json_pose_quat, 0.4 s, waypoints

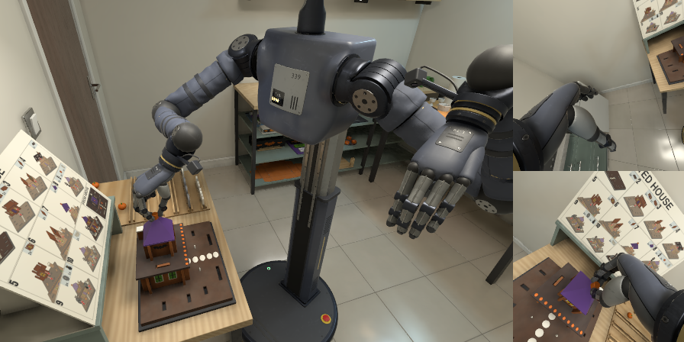R 518 -75 229, 4 -2 -100, 98 -21 4, 7, tips 15 33 124, 24 56 126, 7 55 125, -10 43 56, -22 41 51. L 288 426 448, 0 0 -100, -100 0 0, 96, tips 15 12 123, 21 -106 124, 4 -106 125, -13 -107 122, -28 -104 102. Base. Camera 720 514 731, -58 -61 -54, -73 68 3
{"right": {"position": [0.518, -0.075, 0.229], "rotation": [0.020, 0.779, 0.626, 0.009], "gripper": 0.007, "thumb": [0.015, 0.033, 0.124], "index": [0.024, 0.056, 0.126], "middle": [0.007, 0.055, 0.125], "ring": [-0.010, 0.043, 0.056], "little": [-0.022, 0.041, 0.051]}, "left": {"position": [0.288, 0.426, 0.448], "rotation": [0.000, 0.707, -0.707, 0.000], "gripper": 0.096, "thumb": [0.015, 0.012, 0.123], "index": [0.021, -0.106, 0.124], "middle": [0.004, -0.106, 0.125], "ring": [-0.013, -0.107, 0.122], "little": [-0.028, -0.104, 0.102]}, "base": [0.000, 0.000, 0.000]}

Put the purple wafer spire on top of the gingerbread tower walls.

{"right": {"position": [0.518, -0.076, 0.228], "rotation": [0.020, 0.779, 0.626, 0.008], "gripper": 0.011, "thumb": [0.015, 0.031, 0.123], "index": [0.024, 0.059, 0.126], "middle": [0.007, 0.057, 0.125], "ring": [-0.010, 0.042, 0.056], "little": [-0.021, 0.041, 0.051]}}
